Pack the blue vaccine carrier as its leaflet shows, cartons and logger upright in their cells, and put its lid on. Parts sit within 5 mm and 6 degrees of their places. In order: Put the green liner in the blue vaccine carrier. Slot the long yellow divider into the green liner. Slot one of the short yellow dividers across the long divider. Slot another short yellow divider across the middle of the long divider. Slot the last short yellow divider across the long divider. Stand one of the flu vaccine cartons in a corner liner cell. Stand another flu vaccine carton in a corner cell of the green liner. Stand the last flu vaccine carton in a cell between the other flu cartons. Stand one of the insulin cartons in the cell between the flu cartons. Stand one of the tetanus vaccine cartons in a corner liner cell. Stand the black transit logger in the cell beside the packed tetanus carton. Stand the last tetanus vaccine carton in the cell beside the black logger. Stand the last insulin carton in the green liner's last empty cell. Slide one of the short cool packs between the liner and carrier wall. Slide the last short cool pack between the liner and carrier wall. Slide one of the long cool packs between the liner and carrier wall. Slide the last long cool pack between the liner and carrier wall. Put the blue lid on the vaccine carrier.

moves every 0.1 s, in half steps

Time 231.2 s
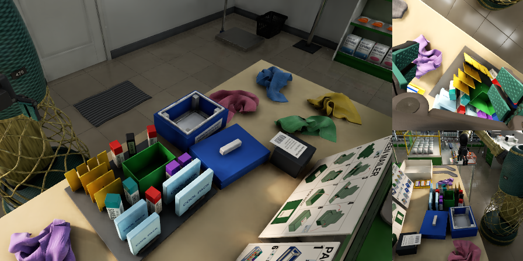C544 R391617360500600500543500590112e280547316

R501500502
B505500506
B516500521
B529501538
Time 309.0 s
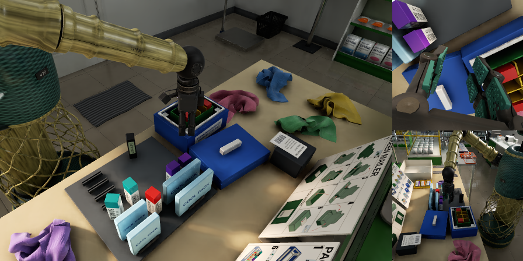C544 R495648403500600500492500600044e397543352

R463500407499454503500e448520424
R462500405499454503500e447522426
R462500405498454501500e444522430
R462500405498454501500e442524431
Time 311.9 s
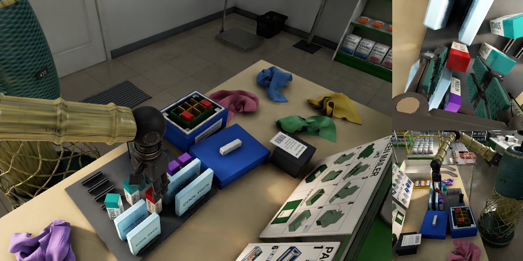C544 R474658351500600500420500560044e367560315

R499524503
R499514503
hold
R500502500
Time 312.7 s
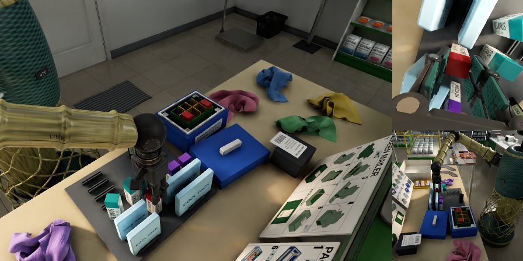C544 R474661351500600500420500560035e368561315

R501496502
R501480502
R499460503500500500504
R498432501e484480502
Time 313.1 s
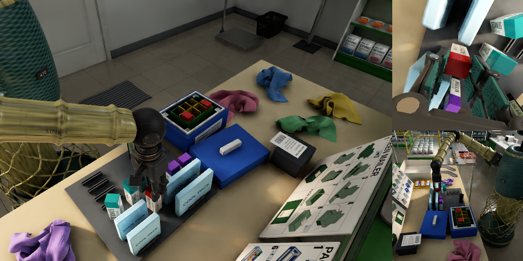C544 R474656351500600500420500560035e367559316

R500410500e480474504
R500398500e480468508
R502394506e484464513
R508406525e500462522
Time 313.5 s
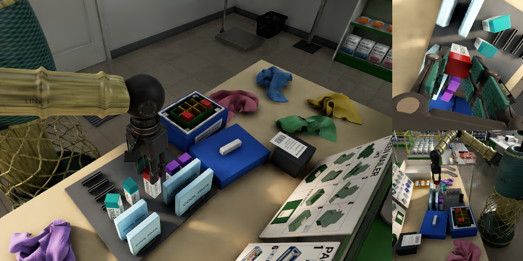C544 R474634352500600500420500560035e362553317

R517424549501502502500e517462532
R530456576e540468542
R536486595498504501500e555478547
R537500604e561480551
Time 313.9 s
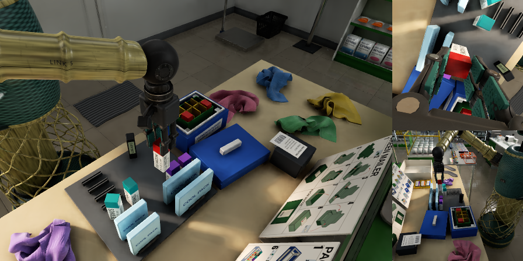C544 R481626369499600500421500561035e369546325

R537500604500504500500e558482554
R537498604502504499500e559484556
R537500604502504499500e557488557
R537500604e558490559
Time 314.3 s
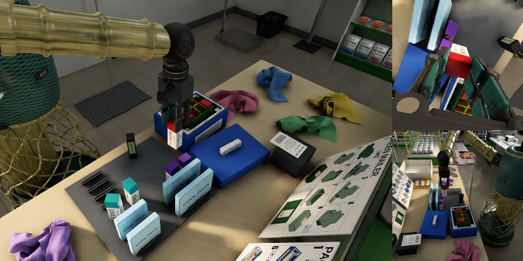C544 R489626391499600500423499563035e382542338

R537500604500504500500e558490563
R537498604e555490567
R537500604501504497500e553494567
R537500604501504497500e553498569
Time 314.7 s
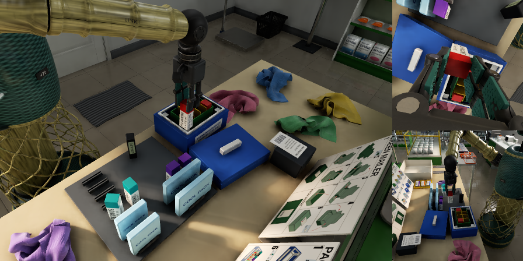C544 R497626413499600500425500566035e395541352

R537498604e552500572
R537498604500502500500e551502574
R536500602500504500500e547504576
R533502594e543506571
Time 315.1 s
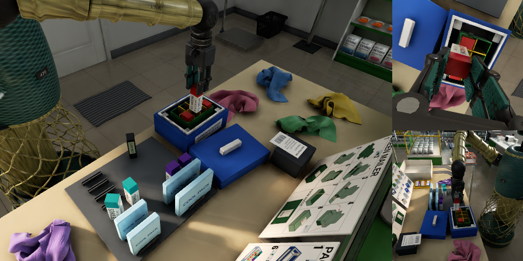C544 R505626435499600500426499567035e407541369

R528506581501504497500e535508561
R520512555e525510542
R510518530
hold
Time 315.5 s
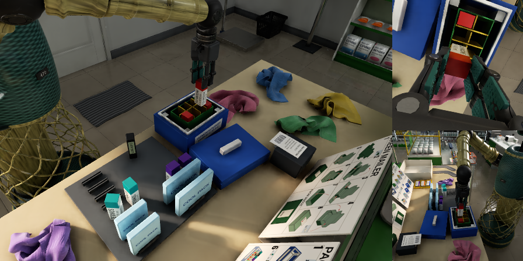C544 R509629446500600500427500568035e413543379

R501502502
R500498500500500500500
hold
hold
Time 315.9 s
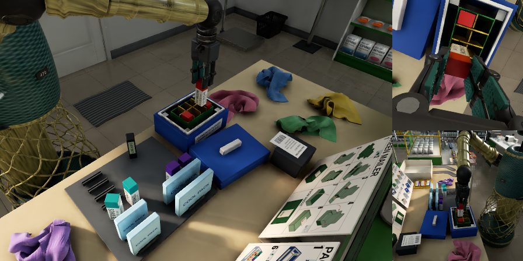C544 R509629446500600500427500568035e413543379

hold
hold
R497500499
hold
R499498498
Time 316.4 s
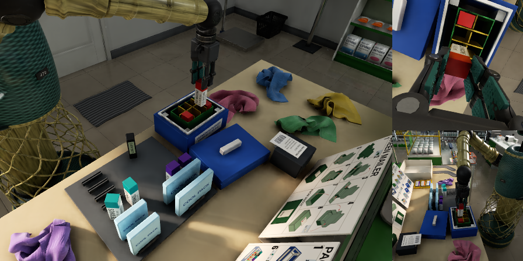C544 R509629445500600500427500568035e413543379

hold
hold
R500506500
R500510500
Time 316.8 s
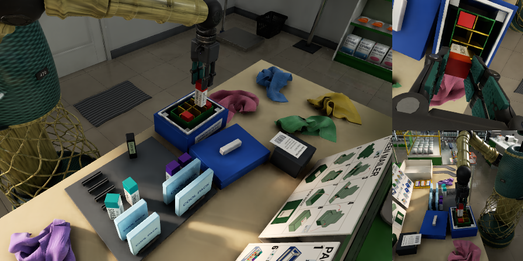C544 R509630445500600500427500568035e413543379

R500512500
R500510500
R499514498
R499518498
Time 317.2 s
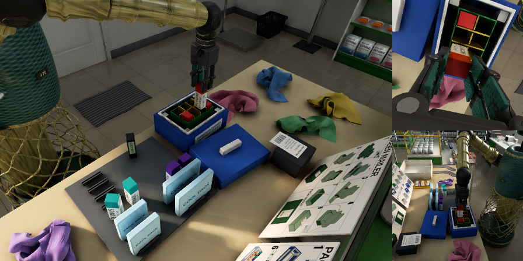C544 R509633445500600500427500568035e413544379

R500526500
R501534502
R499550503e513524495
R498562501
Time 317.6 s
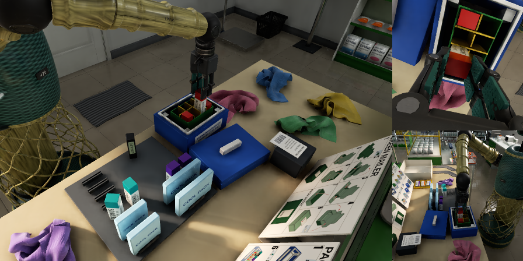C544 R509642445500600500427500568035e415547379

R500564500
R500556500
R499542503
R499524503
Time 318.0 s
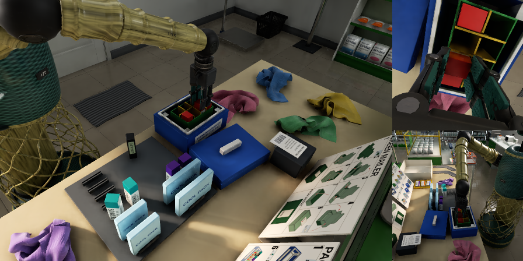C544 R509653445500600500427500568035e418552379

R498510501
hold
R500500500
hold
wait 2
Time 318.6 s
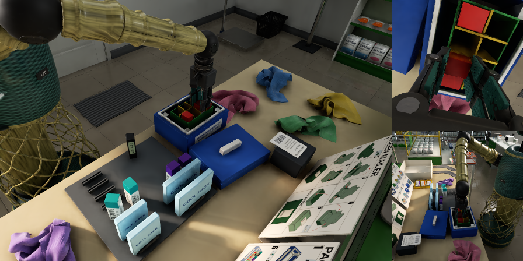C544 R509653445500600500427500568035e419552379

R498500501500500500510
R498500501500500500507
hold
hold
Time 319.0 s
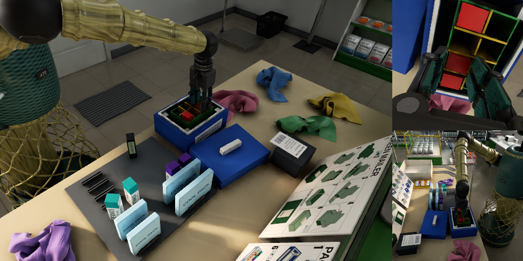C544 R509653445500600500427500568042e419552379

R500490500e500502494
R499472496
R492464475
R482470445
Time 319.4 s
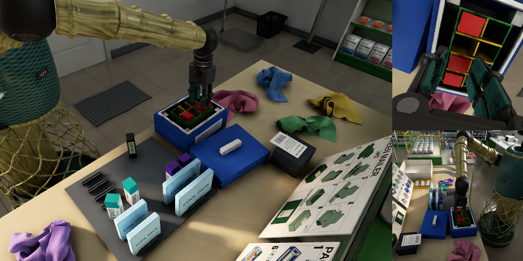C544 R508648441500600500427500568042e417551377

R474482418500502500491e462486438
R472494408e458492428
R471502406e459496430
R471502406500502500500e456496433
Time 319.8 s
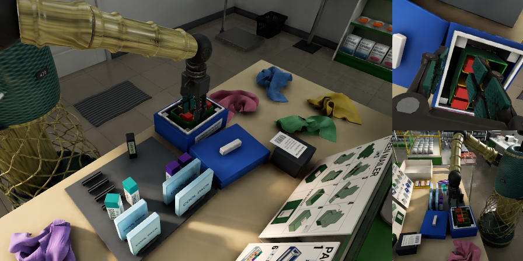C544 R502647424500600500428500569042e408548362

R469500407e455496436
R469500405e456500438
R470502404499502503500e454502439
R471502406e455504442
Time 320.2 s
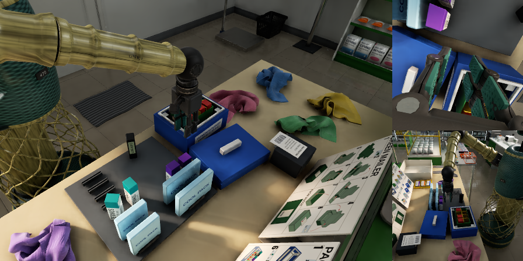C544 R495648401500600500429500570033e398548348

R472502408e452504444
R469502407500502500500e450506445
R471504412e454508449
R476506423498502501500e461508457
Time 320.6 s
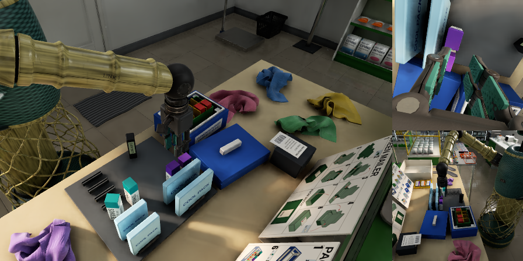C544 R488649382500600501429499571033e387549336

R484510444498502501500
R490514470
R495514487
hold
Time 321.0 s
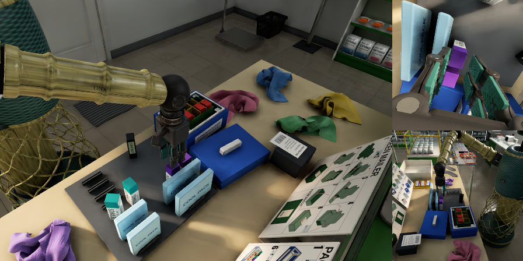C544 R486651375500600500430500571033e383551332

hold
hold
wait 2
R501500504
hold
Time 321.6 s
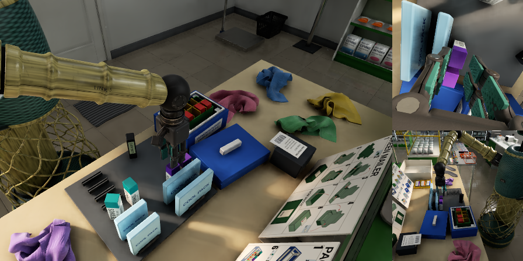C544 R487651375500600500430500571033e383551332

hold
hold
R498514501
R499526503500498500500
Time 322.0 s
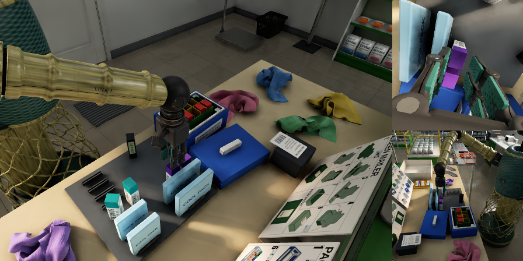C544 R486653376500600500430500571033e384551332

R499528503
R499520503
R498516501
R500514500
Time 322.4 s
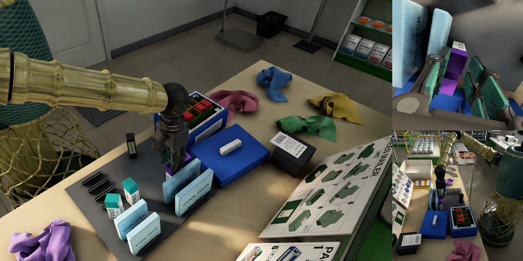C544 R486657376500600500429500571033e385553332

R500514500
R500512500e502512495
R498512501
R500512500500500500487
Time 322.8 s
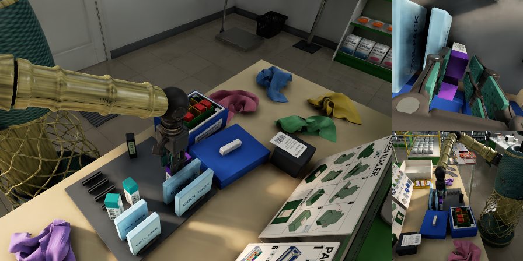C544 R486661376500600500429500571033e386555331

R501506502
hold
hold
hold
R500488500
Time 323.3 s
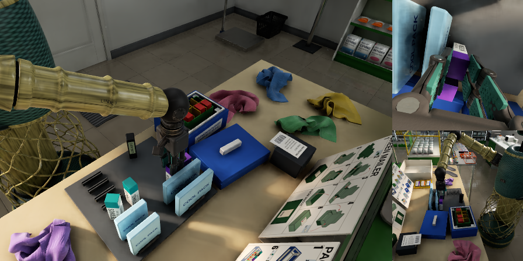C544 R486661376500600500429500571027e386555331

R500474500500500500504
R499456503
R499440503
R501420502e479474502
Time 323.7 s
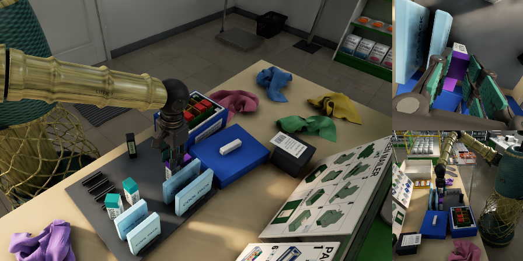C544 R486653376500600500429500571027e384551332

R501404502e475470501
R501396502e477466507
R504400509500504500500e483464516
R509428533500522500500e502464532
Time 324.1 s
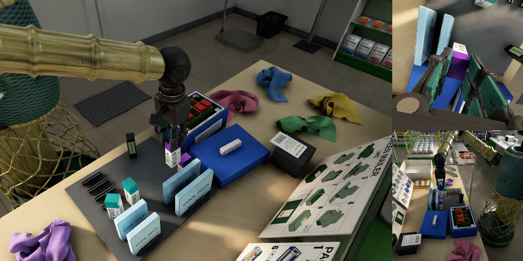C544 R487631377500600500430500572027e379544333

R515460559500542500500e519462548
R520486576498554501500e533464560
R521494586500558500500
R522498588502560499500
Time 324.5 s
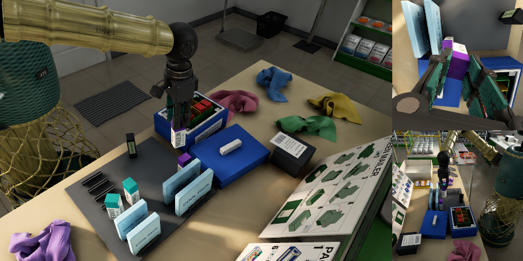C544 R491626391500600500461500592027e384536346

R522500588502562499500
R522500588500562500500e537472576
R522498588500560500500e535476577
R522498588502560499500e533476582
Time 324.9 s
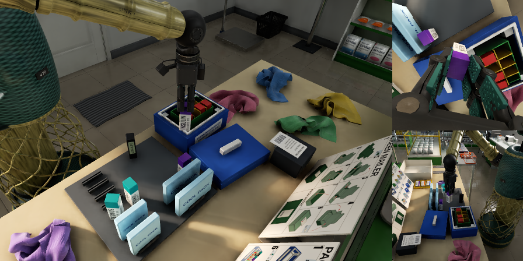C544 R495626410499600500506500600027e393530363

R520500587502562499500e530478585
R521500586499562498500e529480588
R521500586499560498500e527482588
R518502572500556500500e521486580
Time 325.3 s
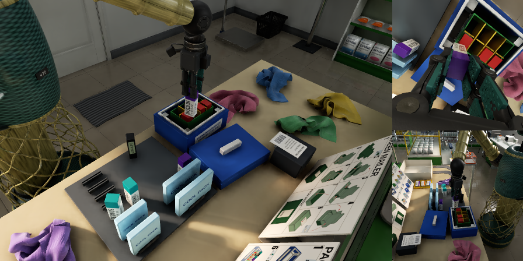C544 R500626429500600500549500587027e399525382

R514504557502548499500e515490565
R509510539502528499500e512498540
R505516524500510500500e510504520
R502514510
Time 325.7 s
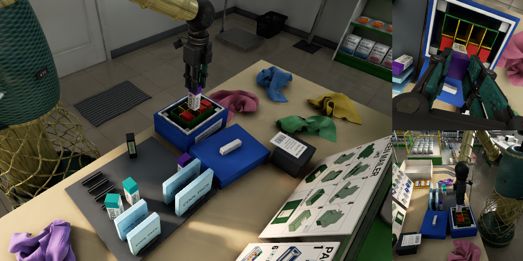C544 R503628438499600500568500573027e402525392

hold
hold
hold
hold
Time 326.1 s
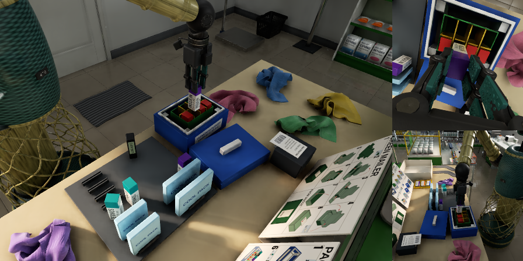C544 R503629439499600500568500573027e402525392

hold
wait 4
R500504500
R500508500
R500510500
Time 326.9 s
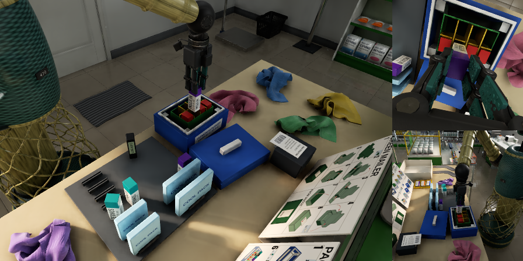C544 R503630439499600500568500573027e403525392

R498510501
R499508503
R501510502
R501516502
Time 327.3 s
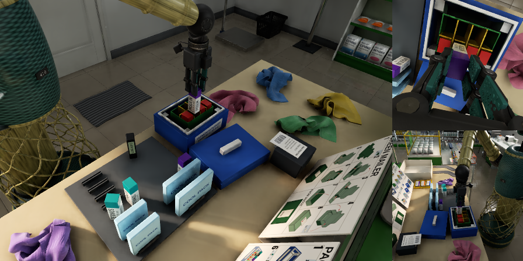C544 R503633439499600500568500573027e403526393

R500524500
R500532500
R500540500
R500552500e516520498
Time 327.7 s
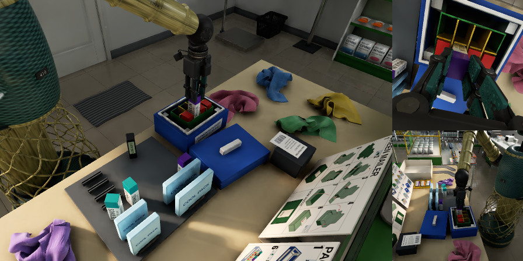C544 R503640439499600500568500573027e406528393

R498558501e520524496
R498558501
R500548500
R501532502
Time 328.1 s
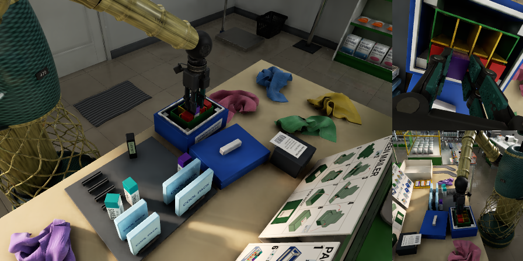C544 R503652439499600500568501573027e410533393

R499520503
hold
hold
R500498500
hold
